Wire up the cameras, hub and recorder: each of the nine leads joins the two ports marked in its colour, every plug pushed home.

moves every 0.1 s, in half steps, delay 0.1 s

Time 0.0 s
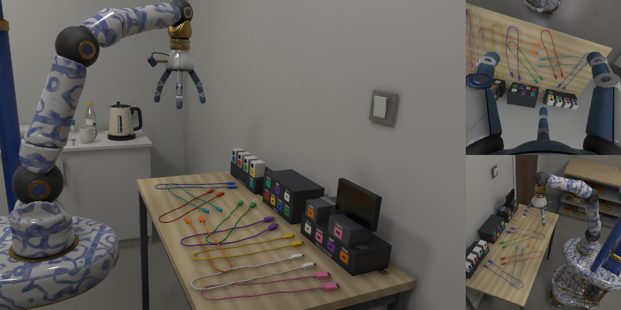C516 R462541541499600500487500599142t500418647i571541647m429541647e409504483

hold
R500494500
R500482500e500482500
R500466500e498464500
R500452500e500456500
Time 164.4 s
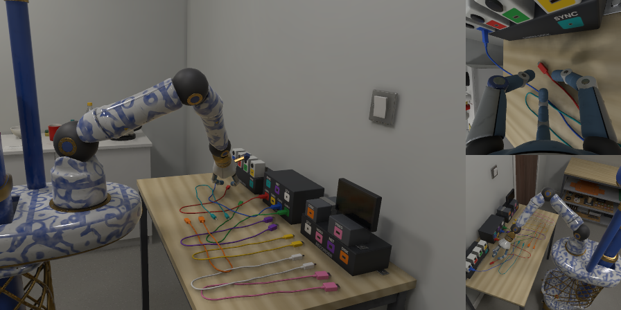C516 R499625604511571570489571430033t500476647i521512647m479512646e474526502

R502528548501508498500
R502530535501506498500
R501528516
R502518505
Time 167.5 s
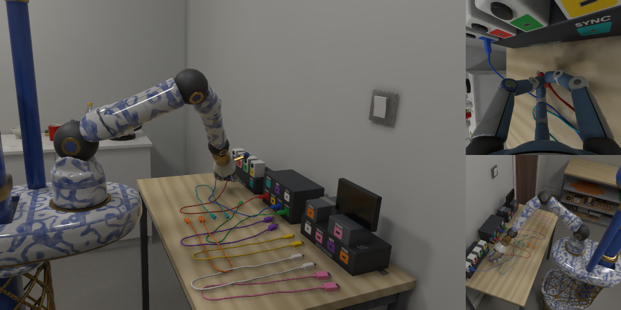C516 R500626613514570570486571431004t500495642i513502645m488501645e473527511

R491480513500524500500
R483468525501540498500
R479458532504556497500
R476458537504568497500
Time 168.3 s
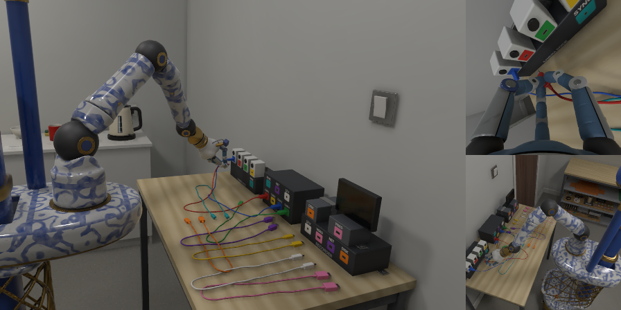C516 R494615624559568544445573460004t500495642i513502645m488502645e439509546

R510498532498536499500
R526508525498518499500
R529512518i484498492
R526508511501502498500m517498491
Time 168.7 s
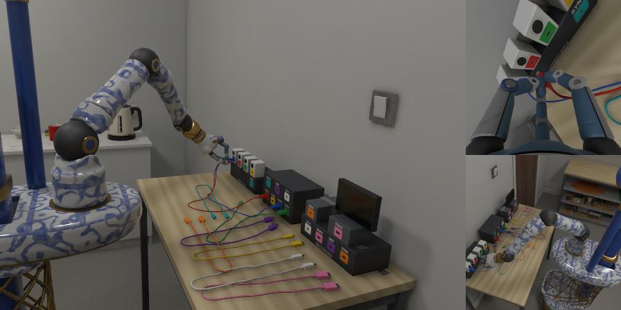C516 R497615630568567529438574473004t500495642i513502645m488502645e431515557

R517504507
R507502504500500500500
Rm518497491
hold
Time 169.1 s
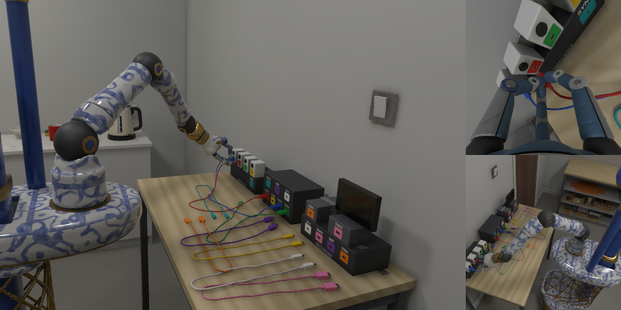C516 R500616631568567529438574474004t500495642i513502645m488502645e433518558

hold
Ri483498492
hold
hold
R506502501499502502500t500501499
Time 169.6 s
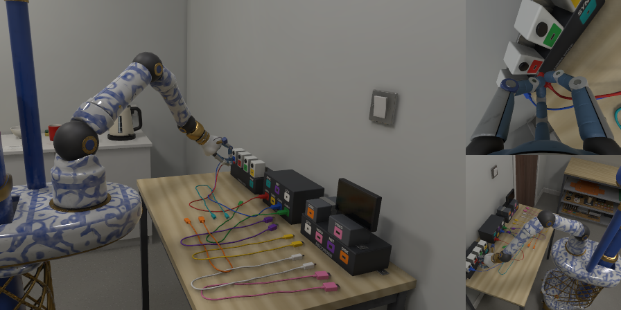C516 R500616631568567529438574474004t500495642i513503645m488502645e433518558

R510504503498502504500
R513504505498502504500
R515502506
R512502506
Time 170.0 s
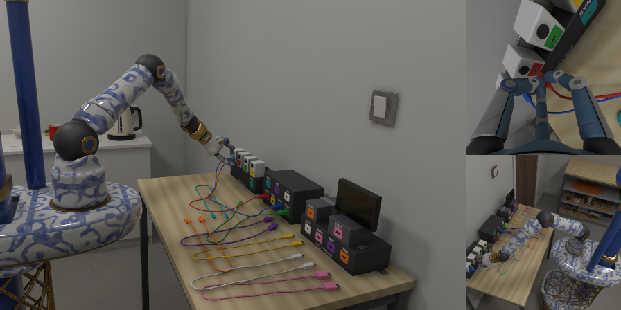C516 R503617632567569527436573474004t500495642i513503645m488502645e435519558

R511500506
R512498504
R512498504t500501500
R510500503m518498491
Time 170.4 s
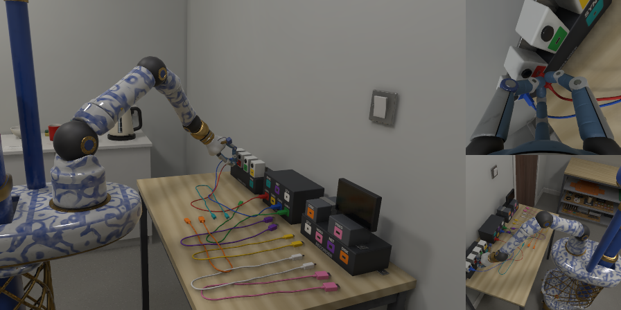C516 R504617633567569527436572474004t500496641i513503645m488502645e437521558

R508502502500500500500t500502499i485495492m515495492
hold
hold
hold
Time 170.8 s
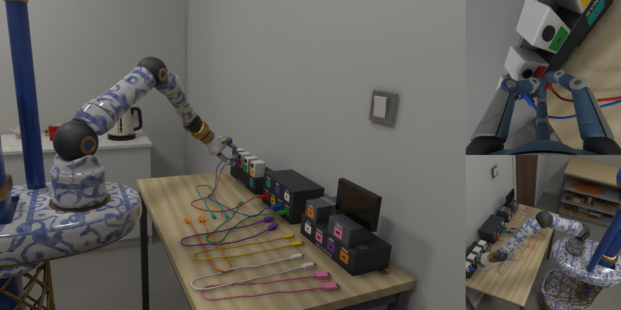C516 R505617633567569527436572474003t500497641i513504645m488502645e437521558

Rm516496491
hold
R509500500502500501500i484494492
R509500500507500504500m517495491
R510500498512500504500i483494491
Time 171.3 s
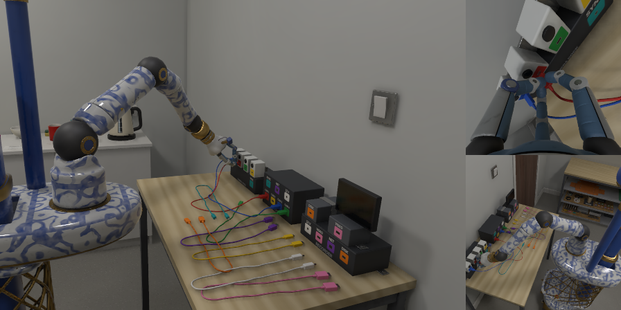C516 R505617633567569527436572474003t500497641i513504645m489503645e437521558

R511500501503500499500
R509500505491500495500
R506502505483500493500
R507502504483500493500
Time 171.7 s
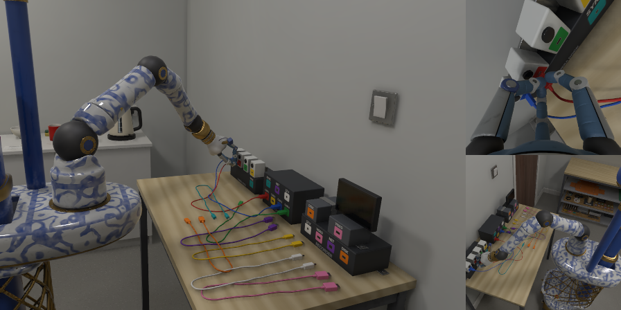C516 R505617633566569528435572475003t500497641i513504645m489503645e437521558

R508502502496500498500
R509502500510500503500
R509502500510500503500
R509502500m517496491
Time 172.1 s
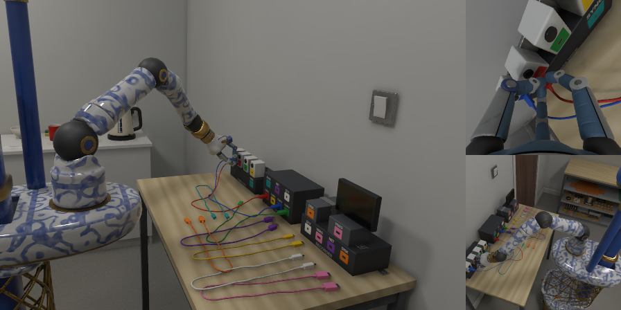C516 R505617633567570526436572473003t500497641i513504645m489503645e437522558

hold
hold
R512502502t500503498i481493489m519494489
R516502504501500498500t500504497i479492488m521493488
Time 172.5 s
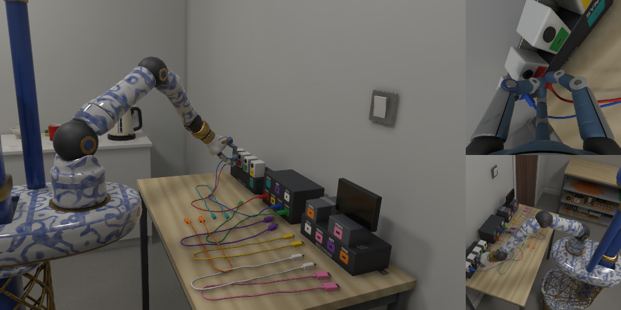C516 R505617633566570527435572474003t500497641i513504645m489503645e438521558

hold
Rm522493487
Rt500503499
hold
Ri478492488
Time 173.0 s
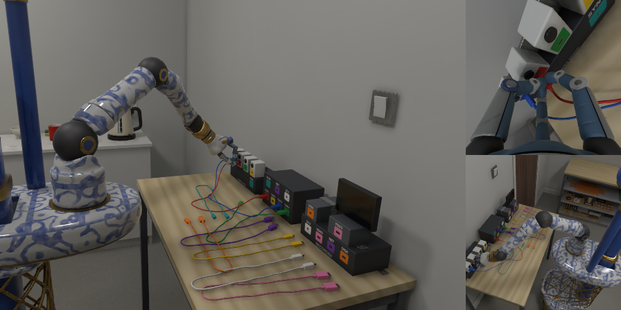C516 R505617634567569527436572474002t500498640i512504644m489503645e438521558

R515504501t500504498i478491487m523493486
R516504499
Rt500503498
hold
R515504501
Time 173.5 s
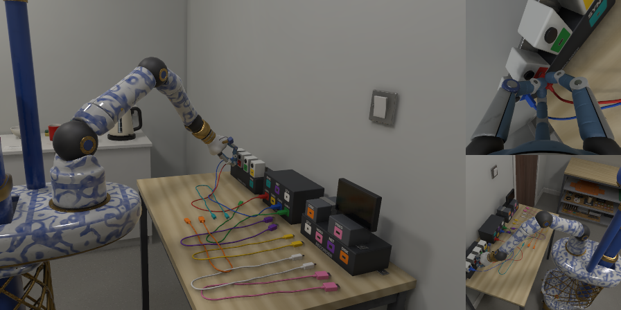C516 R505617634567569527436572474002t500498640i512504645m489503645e438521558

hold
hold
R518504500m523493486
hold
Rt500504498m522491487
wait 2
R511502501t500502499i489495494m512495494
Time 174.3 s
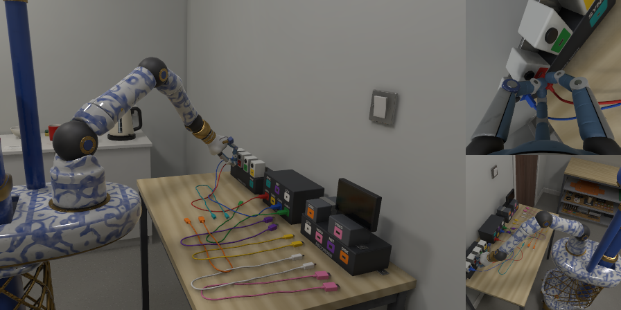C516 R506617634567569527436572474002t500499640i512504645m489503645e438522558

R506500501500500500500t500499500i500499500m501500500
R504500500t500499500i501500500m500501500
R504502500t500498500i501501500m499501500
R501502498503500495500t500497500i501501500m499501499
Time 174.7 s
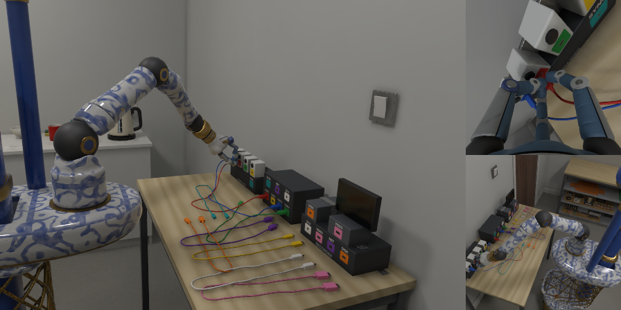C516 R506616634566570527436572474005t500498640i514505645m487504646e438521558

R496500498504500488500t500497500i502501500m499501499
R495498497507500481500t500487503i507505500m494506500
R493500496511502474500t500485505i506506501m493507501
R490508493514500464500t500485505m494506501
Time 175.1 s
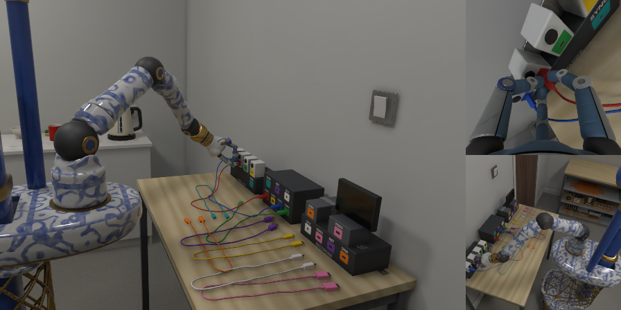C516 R506616633573561530443579477015t500490642i518507645m484507645e434521560

R489518492517498455500t500491503i501503501m497503501e464542542
R490518497517498455500t500495502e471556543
R492514503515498463500
R496510500509500478500t500498501
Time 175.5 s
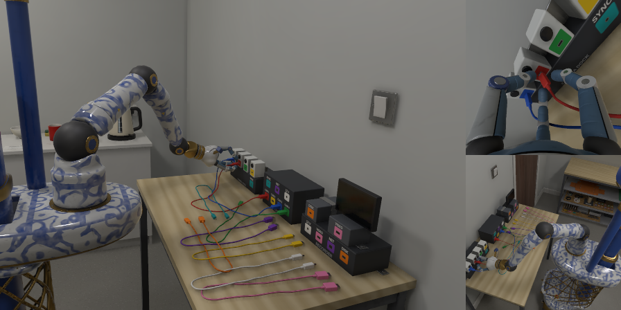C516 R504619633587533537470594487030t500478646i520512646m479511646e427529568

R498504499504500493500
R501500498
Rm500501500
Rm500501501
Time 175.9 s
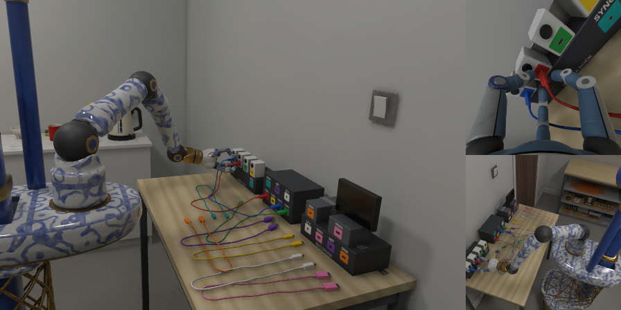C516 R504620633589527538476596490031t500477647i520512646m480511646e426533570

hold
R501500498
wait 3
R501500498t500505500i497498500m505497499
R502500496500498500500
R502500496500496500500t500505500i496498501m505497500
R501500498t500505500i496498500m504498500
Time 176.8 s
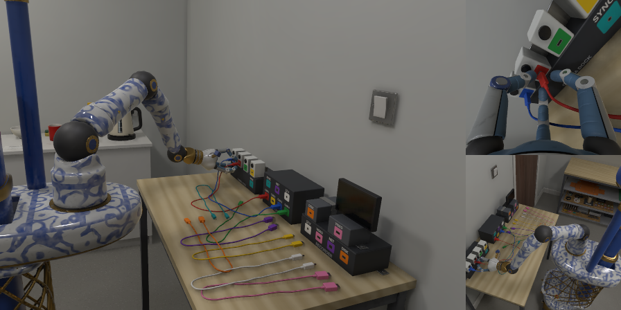C516 R504620632588527538476596489025t500480647i519511646m482510646e427533570

Rt500505500i496498500m504498500
Rt500505500i495497500m505497500
Rt500505500m505497500
Rt500505500i496497500m499500500
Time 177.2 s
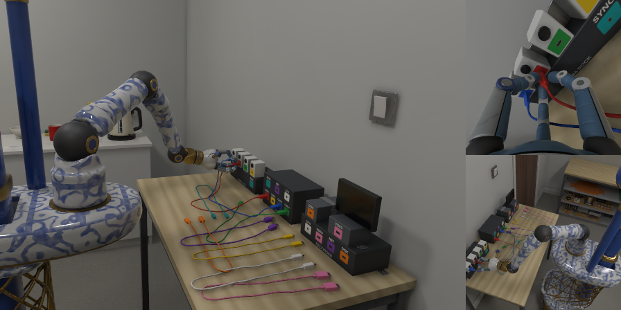C516 R504620632588527539476596489015t500486647i514508647m486508647e427533570

Rt500505500i500500499m499501499
Rt500501499i497499498m504498498
Rt500505497i492495496m510494496
Rt500507496i487493494m514492494
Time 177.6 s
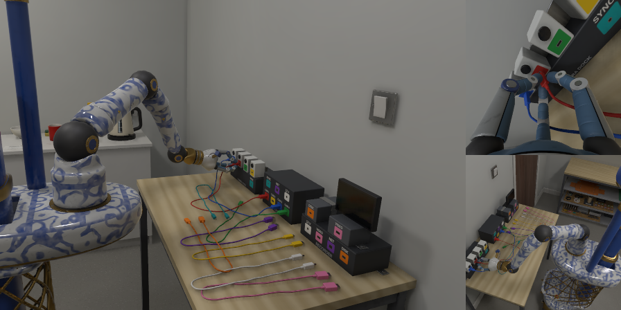C516 R504620632588527539476596489012t500490647i514508647m486508647e427533570

Rt500508496i487493494m514492494
Rm513493493
hold
Rt500508496i487494493m514493493
Rt500510495i484493491m517492491
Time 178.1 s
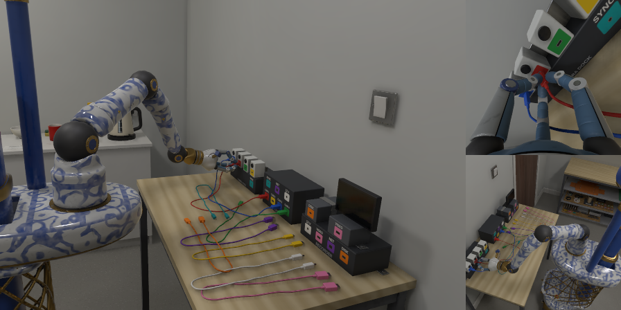C516 R504620632588527539476596489009t500490646i513506647m488506647e427533570

R502498501t500517490i476488484m524487484
R505496503t500520487i472486480m528485479
R509496505t500520487i472485479m529485478
R512496506t500521486i470484476m531483475
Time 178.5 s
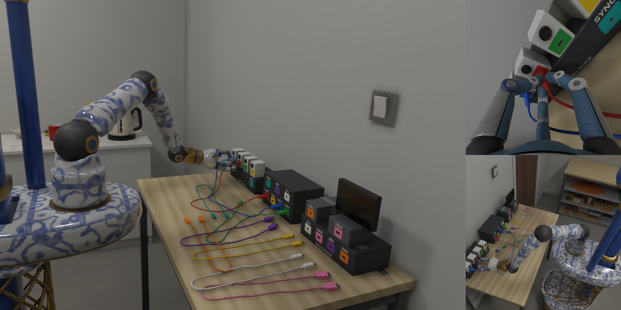C516 R504620632588527539476596489007t500492645i512505646m488505646e427533570

R515498506t500521486i468483475m532483474
R515498506
Rt500516489i468485475m532485475
Rt500514490
